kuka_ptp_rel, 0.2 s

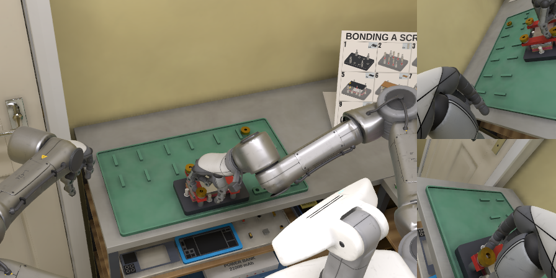R joints 88 46 -87 129 48 -62 77, 546 40 926, 2 1 -100, 78 62 2, 30, tips 14 21 134, 15 87 136, 6 47 80, -11 44 71. L joints 104 90 -102 116 110 -40 -6, 608 337 998, 0 0 -100, -71 71 0, 26, tips 14 -21 134, 16 -81 136, 6 -46 80, -11 -43 71. Torso joints 628. Base. Camera -352 408 2049, 67 -27 -69, -33 -94 5

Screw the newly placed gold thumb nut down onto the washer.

R: PTP_REL {A1 -0.01, A2 0.03, A3 0.01, A4 0.05, A5 -0.03, A6 -0.01, A7 0.02}
R: GRIP(26.2)
R: SET_index({index_x 0.3, index_y -3.0, index_z 0.4})
L: PTP_REL {A1 0.03, A2 0.02, A3 -0.01, A4 0.06, A5 -0.05, A6 0.00, A7 0.06}
L: GRIP(26.0)
